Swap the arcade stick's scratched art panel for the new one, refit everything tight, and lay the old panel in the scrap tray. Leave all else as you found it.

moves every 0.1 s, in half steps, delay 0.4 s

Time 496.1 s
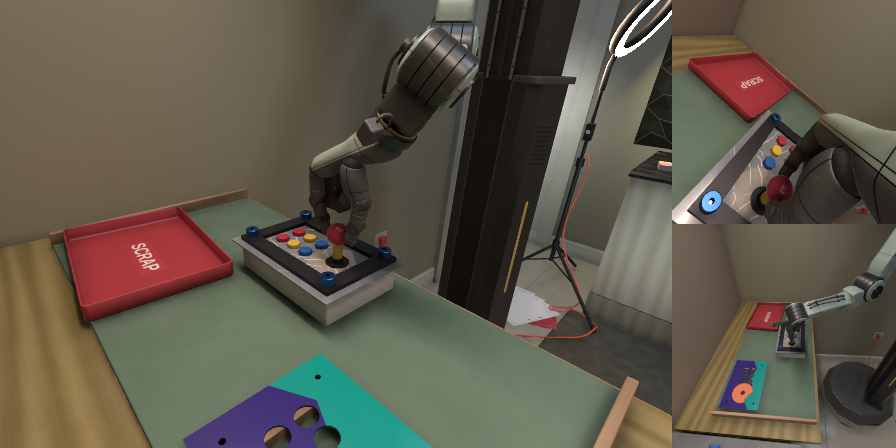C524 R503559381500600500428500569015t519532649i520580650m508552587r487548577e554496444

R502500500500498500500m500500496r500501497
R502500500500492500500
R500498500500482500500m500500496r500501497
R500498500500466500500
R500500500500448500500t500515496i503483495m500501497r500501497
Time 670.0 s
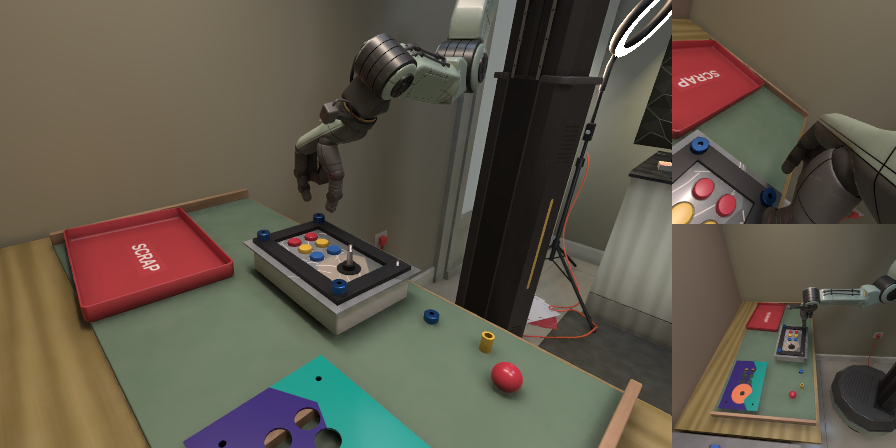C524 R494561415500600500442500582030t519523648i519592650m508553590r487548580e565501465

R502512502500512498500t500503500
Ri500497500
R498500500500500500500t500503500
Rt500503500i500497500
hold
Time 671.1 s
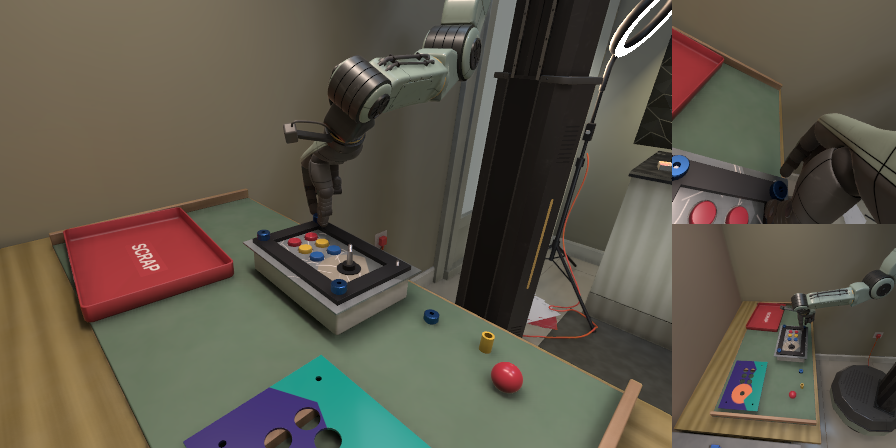C524 R494566415500600500466500594017t520532648i520584650m508553590r487548580e558496457

Rt500503500i501497500
Rt499498500
Rt500498500i500497500
hold
Rt500499500i500497500
Ri500497500
hold
Ri500497500
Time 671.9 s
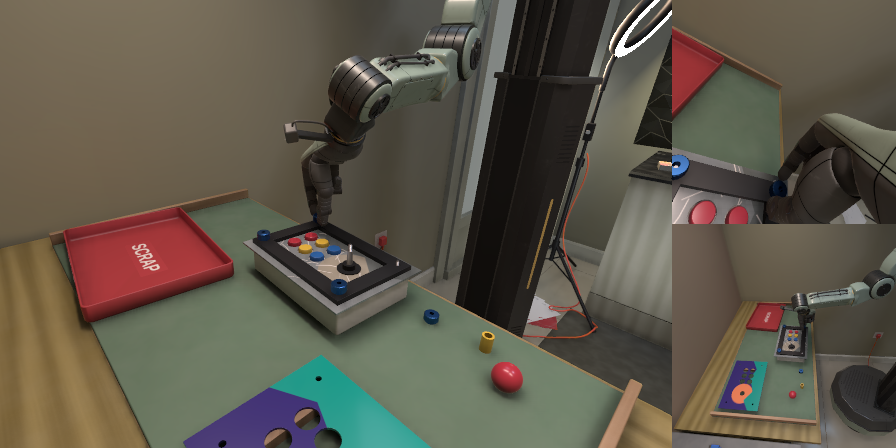C524 R494566415500600500466500594012t520534649i521577650m508553590r487548580e558496457

Ri500497500
hold
Rt500503500i500499500
Rt501507498i501495498m500500497r500500498
Rt501512497i502490497m500499496r500500496
hold
Ri501489497m500500496r500500496
Rt501510498m500500496r500500497
Rt501511497i501488496m500500496r500500497
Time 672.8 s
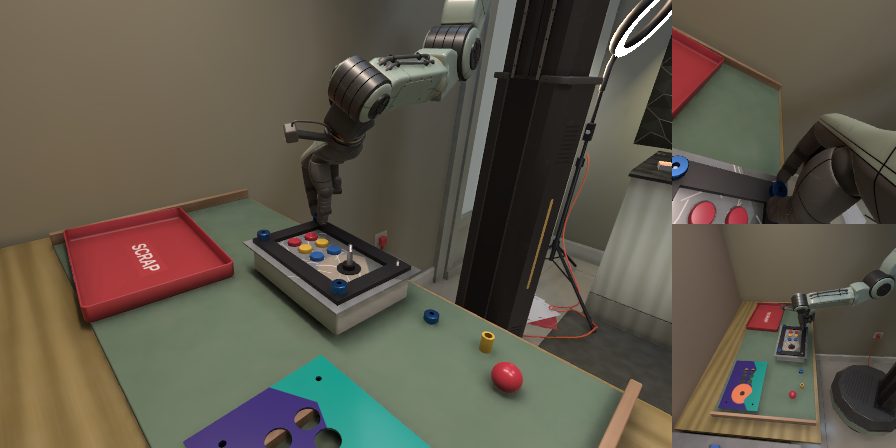C524 R494566415500600500466500594008t520536648i521573650m508553588r487548579e558496457

Rm500500496r500501497
Ri502488496m500500496r500501497
Ri502487496m500500496r500501497
Rt501512497m500500496r500501497
R502500500500494500500m500501497
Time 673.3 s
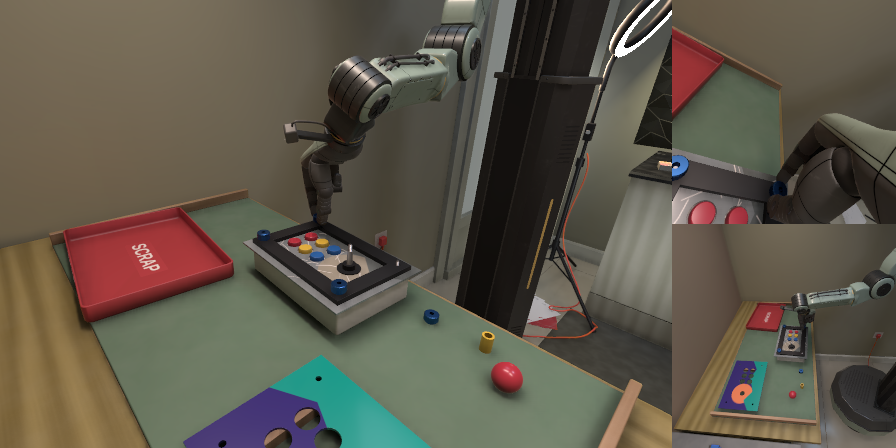C524 R494567415500600500466500594006t519537648i521573650m508552582r487548573e558496457

R502500500500488500500
R500498500500480500500m500501499r500502499
R500500500500470500500
R502500500500458500500
R502500500500450500500
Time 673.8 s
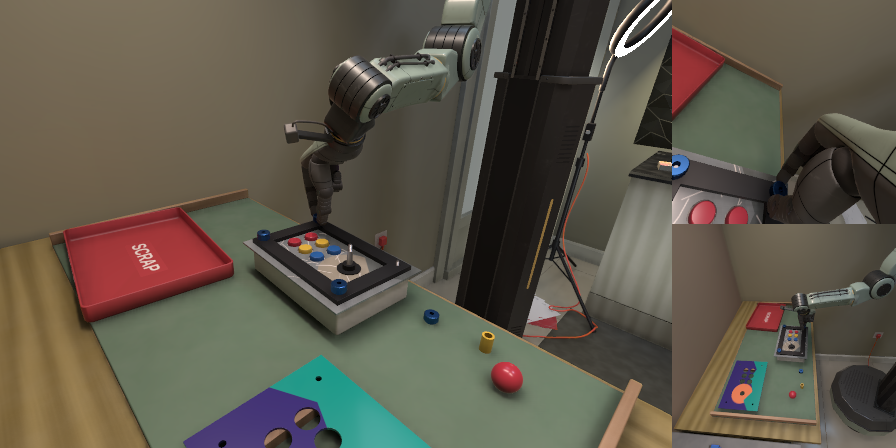C524 R494567415500600500462500592007t520537648i521573650m508553576r487550569e559497458

R500500500498442500500
R500500500498436500500
R502500500500434502500
R502500500500434502500
R502500500498434500500
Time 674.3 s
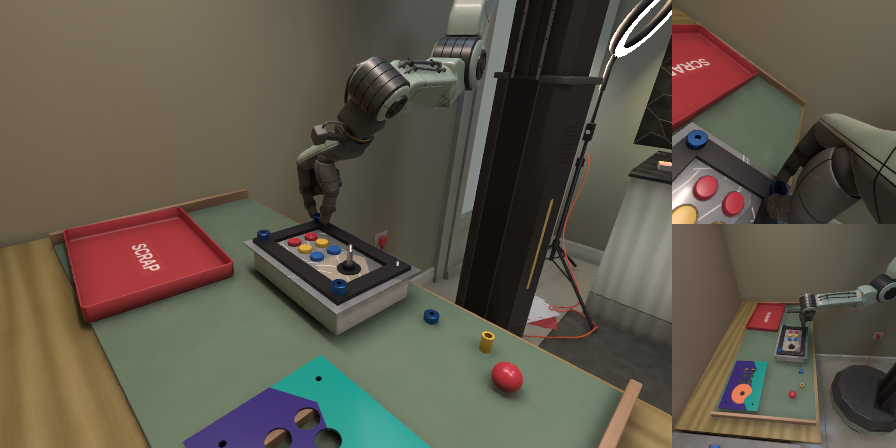C524 R494567415500600500431500573007t520538648i521573650m508554576r487552568e567503468

R502500500498434500500
R500500502498434500500
R502500502498436500500
R502500500498440500500
R502500500498444500500
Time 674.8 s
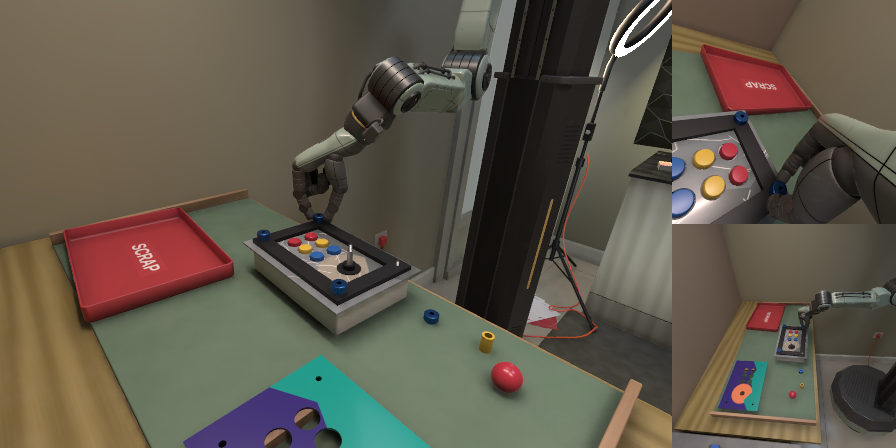C524 R494566415500600501401500511007t520538648i521573650m508554576r487552568e577508484

R502500502498448500500
R502502502498450500500
R502502502498450500500
R502500502500448498500
R500500502500448498500
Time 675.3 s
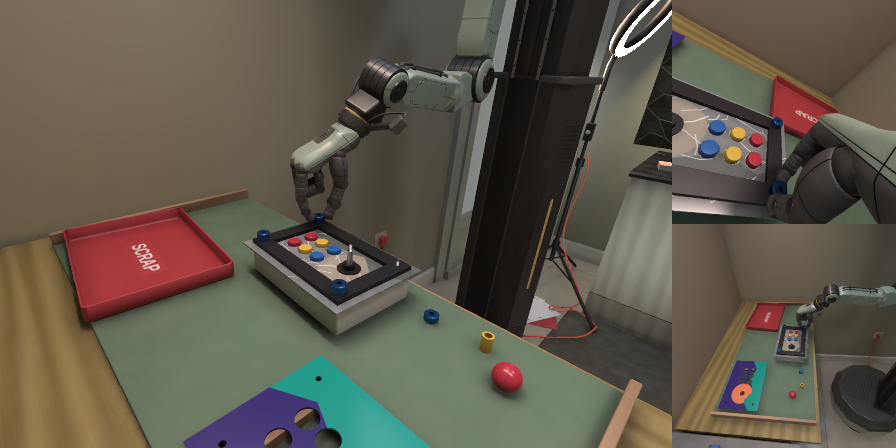C524 R494566415500600500410500457006t520538648i521573650m508554576r487552568e581510492

R500502500500448498500
R502500500500448498500
R500500502498444498500
R500502502498440498500
R500500502500438498500
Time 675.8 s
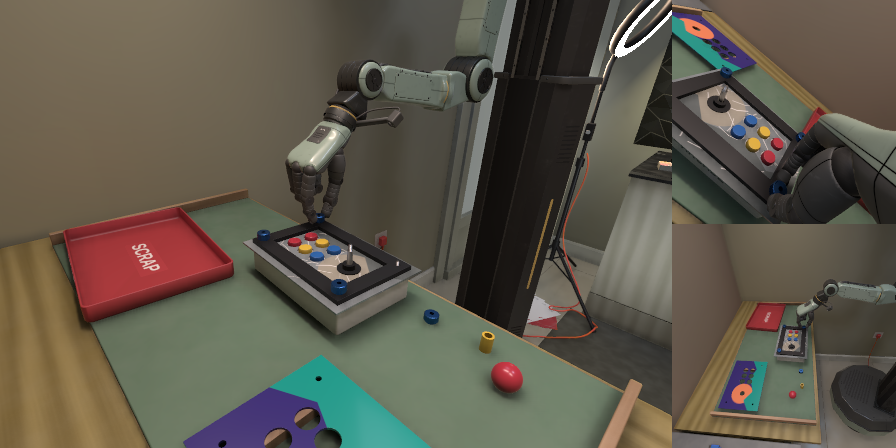C524 R494566415499600501442500419006t520538648i521573650m508554576r487552568e578509492

R500500502502434498500
R500502500500434498500
R500500502500434498500
R500500502502434500500
R500502500502434500500
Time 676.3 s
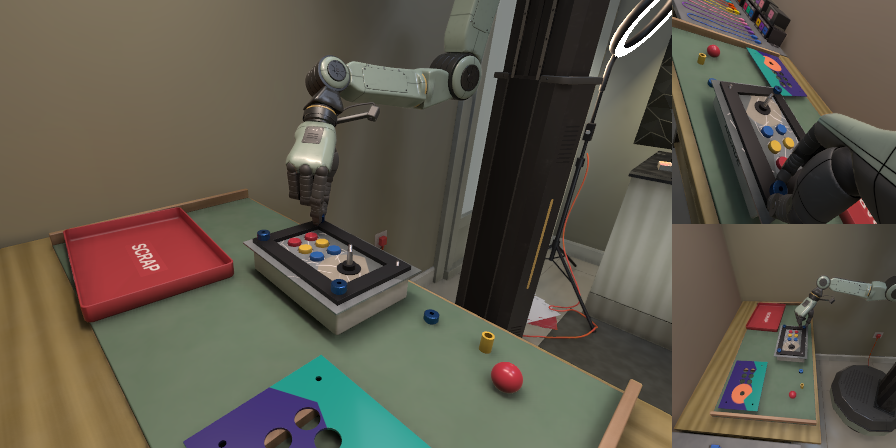C524 R494566415500600500496500400006t520538648i521573650m508554576r487552568e566507487

R500500502500434498500
R500500502500434498500
R500502500502434500500
R500500500502434500500
R500500500502442500500
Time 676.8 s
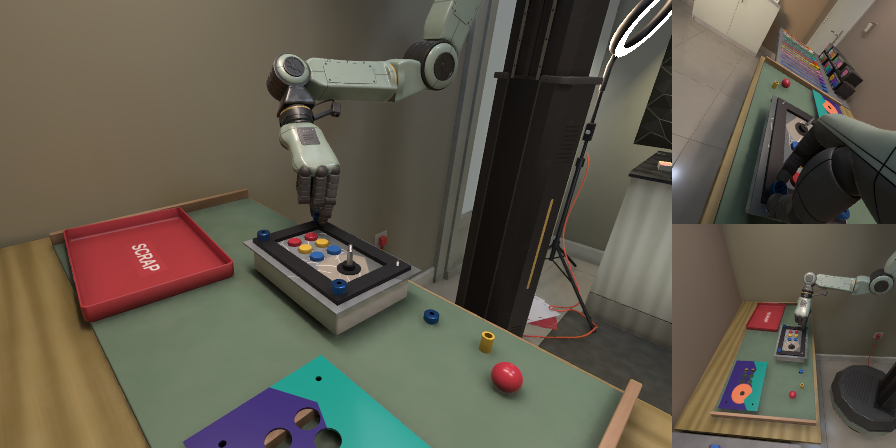C524 R494566415499600500551500414006t520538648i521573650m508554576r487552568e548500478

R500500500502454500500
R500500500500470500500
R500500500500486500500
hold
hold
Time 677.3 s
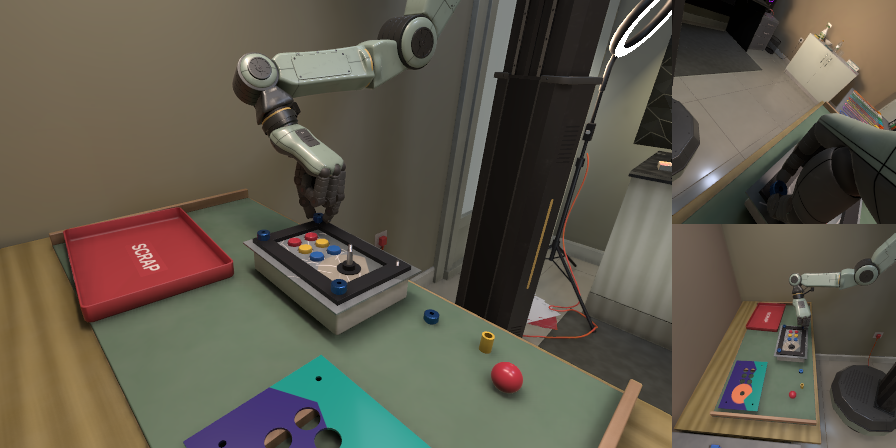C524 R494566415500600500592500462006t520538648i521573650m508554576r487552568e535489466

R498500500500504500500t500508498i502489497
R498502500500506500500t500503499i501496499
R500502502500512500500t500499500i500501500
R500500502500522500500
R500500500500542500500t500499500
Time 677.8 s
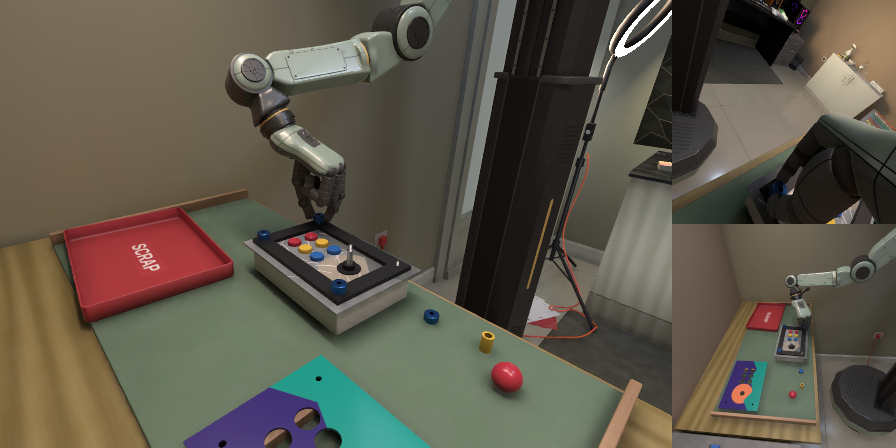C524 R494566415500600500594500467007t520538648i521573650m508554576r487552568e534488465

R500502500500562500500i500501500
R500502502500576500500t500497500i499503500
R500500500500584500500
R500500500498586502500t500499500
R500500500498582502500i500501500m500500502r500499502
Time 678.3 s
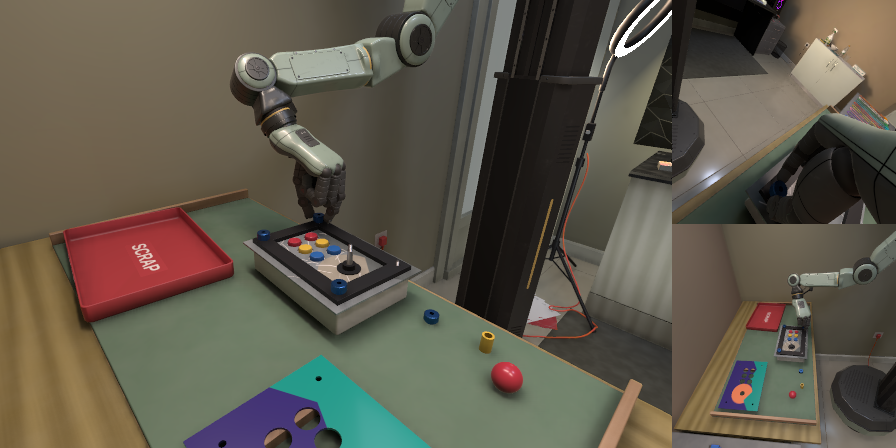C524 R494567415500600500583500444010t519536648i521575650m508554576r487552568e540494472

R502500500500580500500t501500500i500501500m500499506r500498506
R500500500500574502500m500499505r500499506
R500500500500568502500m500499508r500499507
R500500500498564502500m500500505r500499506
R500502500500562502500m500501505r500498505
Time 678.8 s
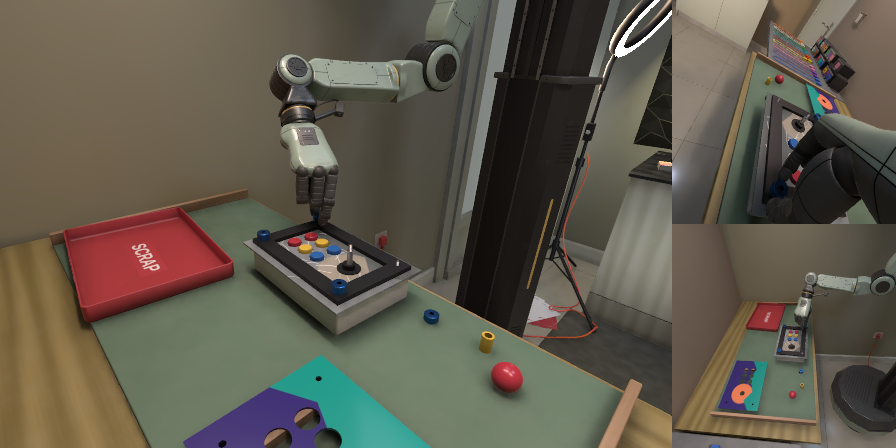C524 R494567415501600500518500402013t519534648i520578650m508553577r487551569e561505485

R502502500500556502500m500500503
R500500498500552502500m500500503
R500500500500552502500
R500500500500552502500m499500502
R500500498500550502500
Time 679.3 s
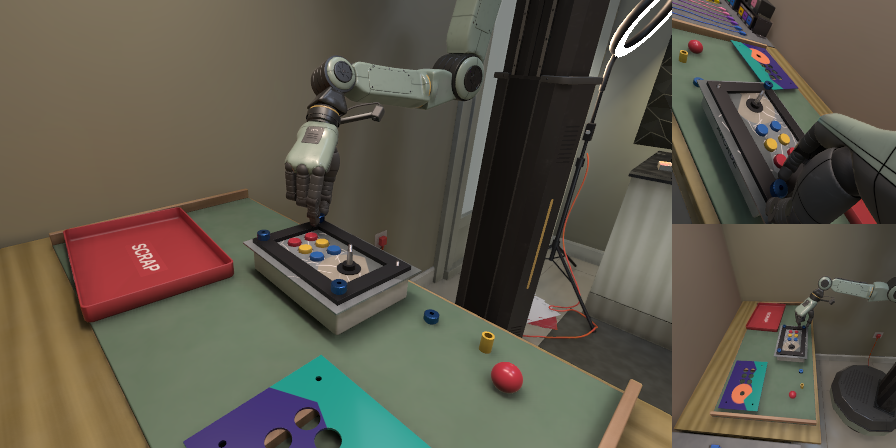C524 R494567415501600500451500413013t520534648i520579650m508553586r487548579e576509491

R500500500500550500500
R500500500500550500500m500500501
R500500498500550500500
R500500498502552500500
R502502500502556500500
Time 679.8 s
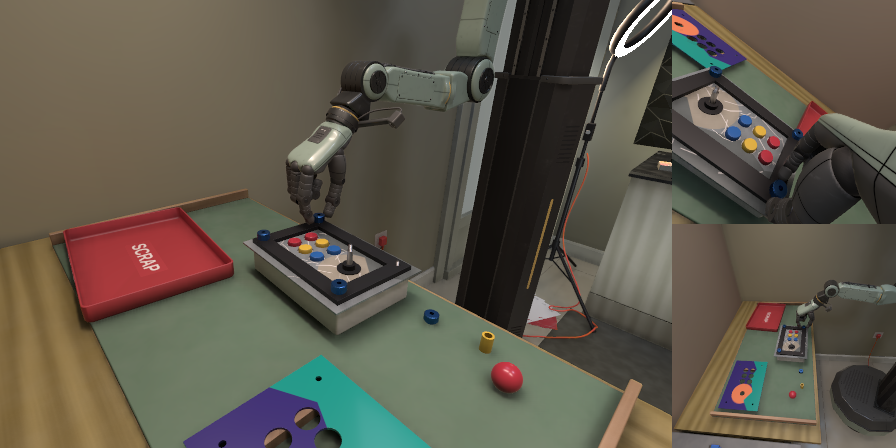C524 R494566415500600499416500446013t520534648i521579650m508552589r487548579e581510493

R500500500500558500500
R500500500500558500500
R500500498502564500500
R500500498502572498500
R500500498500574498500
